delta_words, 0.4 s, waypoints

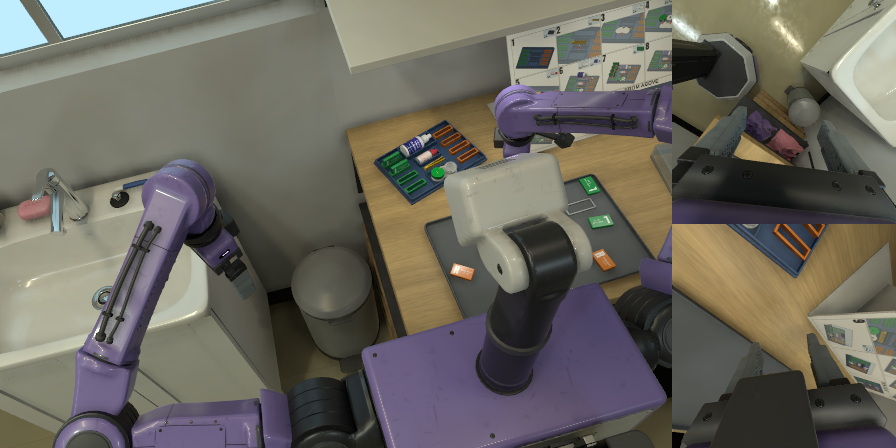R 264 940 785, 17 95 27, 23 -30 93, 59. L -284 746 440, 0 100 0, -69 0 72, 93. Base. Camera 1827, -12 82 56, 99 14 0

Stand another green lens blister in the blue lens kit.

R right 130 down 10 near 20 tipnear 13 ccw 18 tipright 19 open 4 L away 1 tipaway 0 B500500500
